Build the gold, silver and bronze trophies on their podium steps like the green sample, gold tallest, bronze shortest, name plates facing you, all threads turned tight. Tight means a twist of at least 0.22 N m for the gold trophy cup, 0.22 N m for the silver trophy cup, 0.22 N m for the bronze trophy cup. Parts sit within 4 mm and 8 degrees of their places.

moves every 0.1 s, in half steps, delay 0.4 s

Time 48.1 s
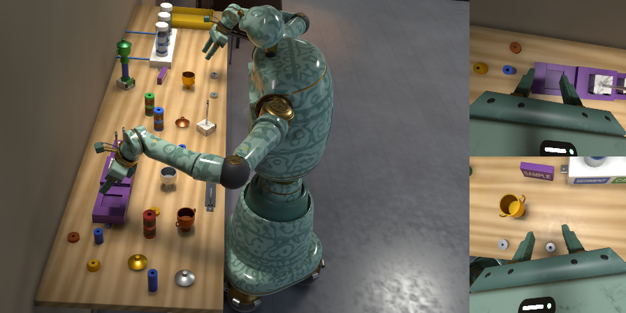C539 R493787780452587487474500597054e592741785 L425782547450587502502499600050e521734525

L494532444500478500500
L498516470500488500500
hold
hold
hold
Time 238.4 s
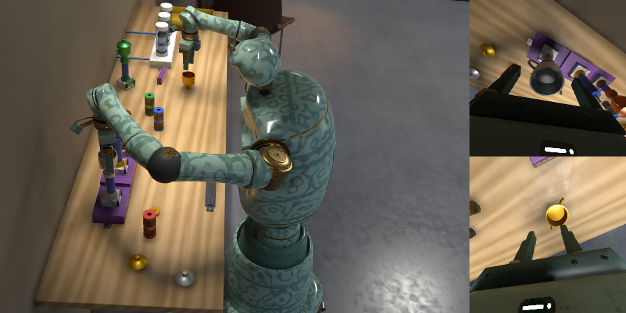C539 R477782746500600500531500595050e547738735 L429760561500600500453500588102e477714509

L500498500500388500500
L502498500500388500500
L500498500500386502500e505484507
L500498500500386502500e500496502
L500500500500388500500e500502500
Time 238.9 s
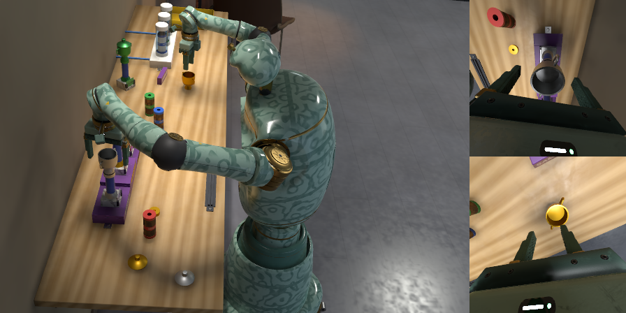C539 R477782746500600500531500595050e547738735 L428760561500600500400500499102e480704512

L502500498500388500500e500500500
L500500500500386500500e500500500
L500498500500386502500e500502498
L502500498500386502500e499504496
L502500498500386500500e502500498
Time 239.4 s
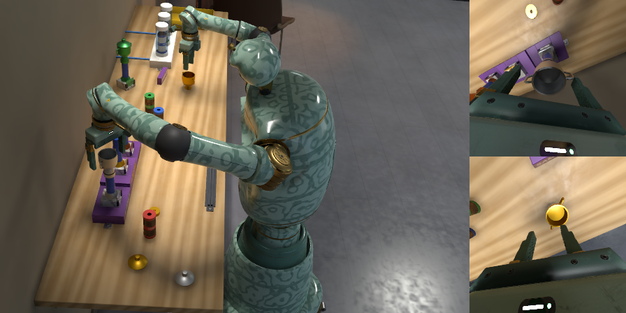C539 R477782746500600500531500595050e547738735 L428761561500600500454500411102e481701513

L502498500502386500500e502496500
L502498500500400502500e502496500
L502498498500444500500
hold
L500500500
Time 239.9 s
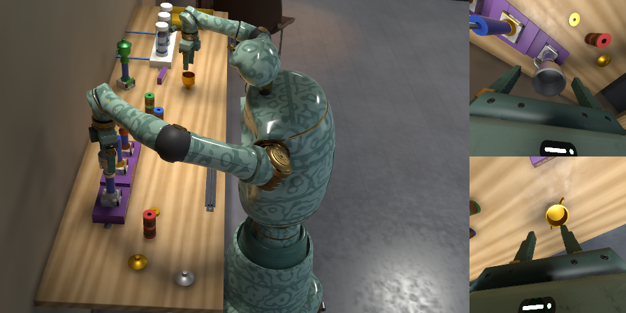C539 R477782746500600500531500595050e547738735 L428761561500600500558500419102e481701512

hold
hold
L502498500500500502460
L502500500500500500460
L502500500500500500460
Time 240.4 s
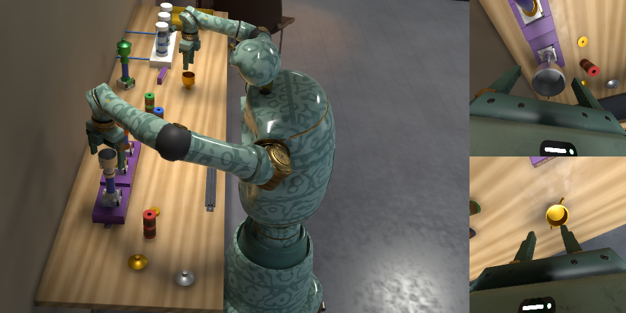C539 R477782746500600500531500595050e548737735 L428760561500600501583500445102e481701512

L500500500500500500460
L500498500500500500460
L500498500500500500490
L502498500500502500490
L502498500500536500490
L502500500500582500500
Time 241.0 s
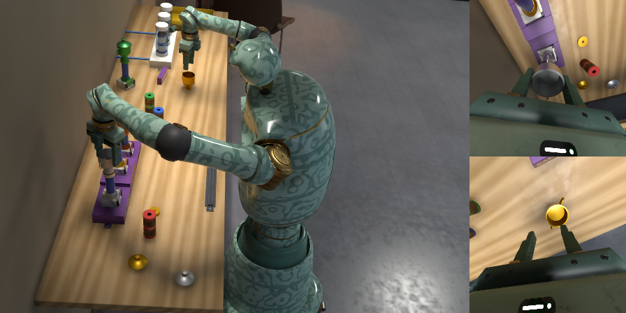C539 R477782746500600500531500595050e548737735 L428761561500600501583500445056e481701512

L500500500500606500500
L500500502500612500500
L500500502500612500500
L500500502500614500500
L502500502502614500500
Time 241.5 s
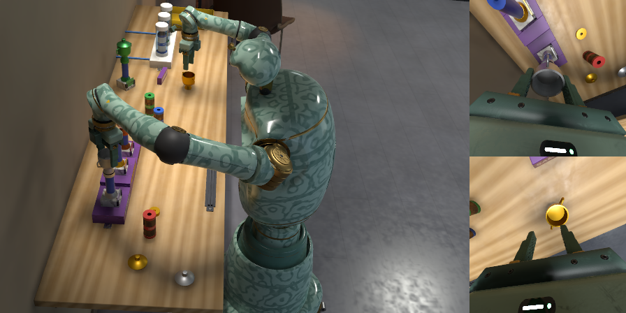C539 R477782746500600500531500595050e548737735 L428761561500600500554500416055e480706510

L502500502502612500500
L502502502502612500500
L502502502502614500500
L502502502502614500500
L502502502502614498500
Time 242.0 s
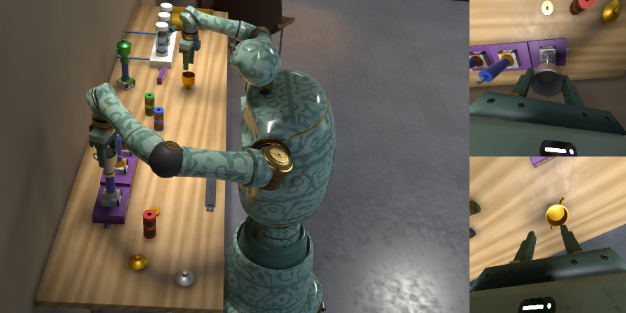C539 R477782746500600500531500595050e548737735 L428760561500600500450500413055e477715509

L502502502502614498500e491542505
L504502501502612500500
L504502501502612500500
L504502501502614498500e498514502
L502502502502614498500e500502500
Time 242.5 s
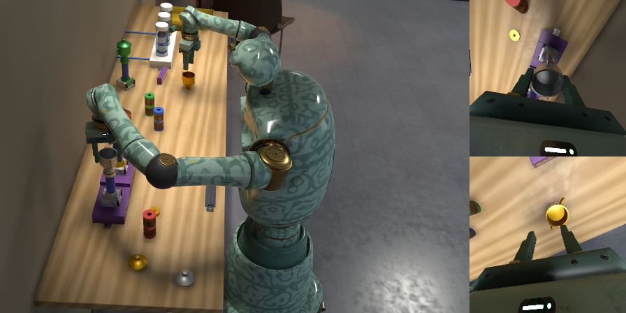C539 R477782746500600500531500595050e547737735 L428760561500600499400500504055e474725509

L504502501502614498500e500502498
L504502501502614498500e500502498
L502502502502614498500e500500500
L502502502502614498500e500502500
L502502502502614498500e500502500
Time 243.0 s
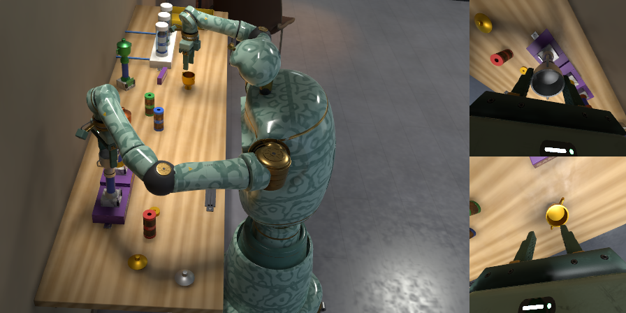C539 R477782746500600500531500595050e547738735 L428760560500600499457500590055e474729510

L502502502502612498500e500502500
L502502502502612498500e500502500
L502500502502580498500
L502500502502532498500
hold
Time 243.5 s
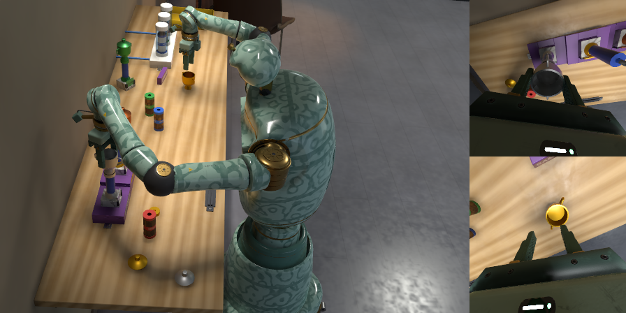C539 R477782746500600500531500595050e547738735 L428761560499600499560501580055e474729509

hold
L504500499502500498540
L504500499502500498540
L502500500500500500532
hold
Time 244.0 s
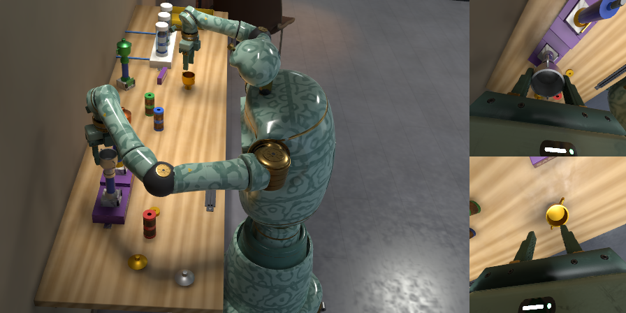C539 R477782746500600500531500595050e547738735 L428761560499600499590501544055e474730510

L500500500500498500500
L502498500500466500500
L502498500500422500500
L502498500500398500500
L502498500500392502500
